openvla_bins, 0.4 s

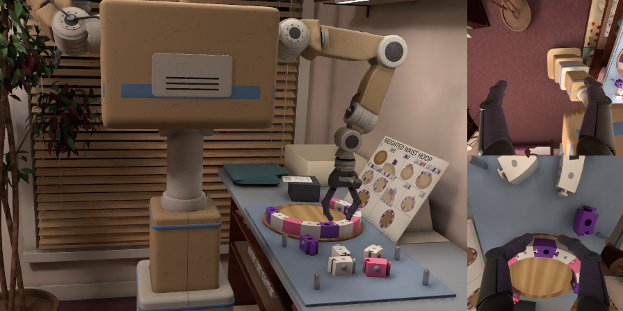R 318 182 1519, -5 97 23, -96 2 -27, 42, tips 0 -29 146, 0 29 146. L -459 -286 1538, -4 97 23, 98 -1 21, 126, tips 0 75 146, 0 -74 147. Base. Camera 1390, 4 -97 -23

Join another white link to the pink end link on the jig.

117 154 66 128 161 134 85 128 128 128 128 128 128 128 128 128 128 128 128 255 128 128 128 128 128 128 128 128 128
